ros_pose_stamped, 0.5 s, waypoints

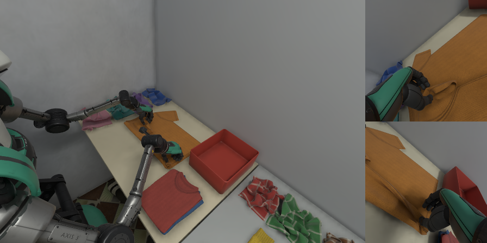R 572 -153 27, 0 0 -100, 100 -1 0, 23, tips 15 28 125, 21 66 125, 4 66 125, -12 66 122, -28 68 109. L 629 141 32, 0 0 -100, -100 0 0, 20, tips 15 -29 124, 21 -64 125, 4 -65 125, -13 -64 121, -28 -66 109. Base. Camera 217 -564 707, 55 54 -63, 74 -66 8
right_pose: {position: {x: 0.5720, y: -0.1526, z: 0.0271}, orientation: {x: 0.710, y: 0.704, z: -0.001, w: 0.001}}
right_gripper: {position: 0.0226}
right_thumb: {thumb_x: 0.0149, thumb_y: 0.0281, thumb_z: 0.1245}
right_index: {index_x: 0.0212, index_y: 0.0656, index_z: 0.1252}
right_middle: {middle_x: 0.0040, middle_y: 0.0658, middle_z: 0.1253}
right_ring: {ring_x: -0.0122, ring_y: 0.0662, ring_z: 0.1217}
right_little: {little_x: -0.0278, little_y: 0.0685, little_z: 0.1093}
left_pose: {position: {x: 0.6290, y: 0.1414, z: 0.0317}, orientation: {x: 0.707, y: -0.707, z: 0.000, w: 0.002}}
left_gripper: {position: 0.0197}
left_thumb: {thumb_x: 0.0149, thumb_y: -0.0294, thumb_z: 0.1242}
left_index: {index_x: 0.0209, index_y: -0.0636, index_z: 0.1250}
left_middle: {middle_x: 0.0041, middle_y: -0.0645, middle_z: 0.1253}
left_ring: {ring_x: -0.0126, ring_y: -0.0644, ring_z: 0.1215}
left_little: {little_x: -0.0277, little_y: -0.0658, little_z: 0.1092}
base: {forward: 0.0000, left: 0.0000, turn_left: 0.000}

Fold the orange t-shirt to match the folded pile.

right_pose: {position: {x: 0.6021, y: -0.1503, z: 0.0342}, orientation: {x: 0.710, y: 0.704, z: 0.000, w: 0.002}}
right_gripper: {position: 0.0331}
right_thumb: {thumb_x: 0.0150, thumb_y: 0.0225, thumb_z: 0.1245}
right_index: {index_x: 0.0212, index_y: 0.0712, index_z: 0.1252}
right_middle: {middle_x: 0.0041, middle_y: 0.0701, middle_z: 0.1253}
right_ring: {ring_x: -0.0122, ring_y: 0.0706, ring_z: 0.1217}
right_little: {little_x: -0.0278, little_y: 0.0728, little_z: 0.1093}
left_pose: {position: {x: 0.6646, y: 0.1411, z: 0.0388}, orientation: {x: 0.707, y: -0.707, z: 0.001, w: 0.002}}
left_gripper: {position: 0.0354}
left_thumb: {thumb_x: 0.0148, thumb_y: -0.0206, thumb_z: 0.1241}
left_index: {index_x: 0.0210, index_y: -0.0731, index_z: 0.1251}
left_middle: {middle_x: 0.0040, middle_y: -0.0733, middle_z: 0.1252}
left_ring: {ring_x: -0.0126, ring_y: -0.0737, ring_z: 0.1216}
left_little: {little_x: -0.0278, little_y: -0.0754, little_z: 0.1093}
base: {forward: 0.0000, left: -0.0001, turn_left: 0.000}
